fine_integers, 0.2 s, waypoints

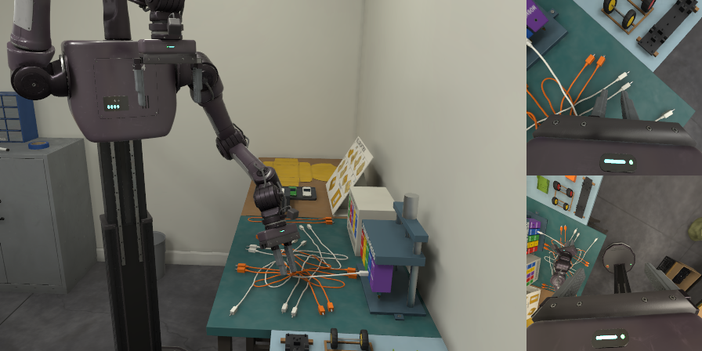R 442 36 591, 0 0 -100, 0 -100 0, 110. L 436 344 100, 48 6 -87, 13 -99 0, 24. Base. Camera 1366 -211 706, -85 44 -29, 45 89 0
44215,3630,59131,31395,1,-42,11000,43582,34438,9972,-30066,-1928,-7768,2378,0,0,0

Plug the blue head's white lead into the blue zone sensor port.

44211,3629,59138,31406,-1,-17,11000,41915,28716,8888,-30886,3397,-7850,2378,4,4,-2
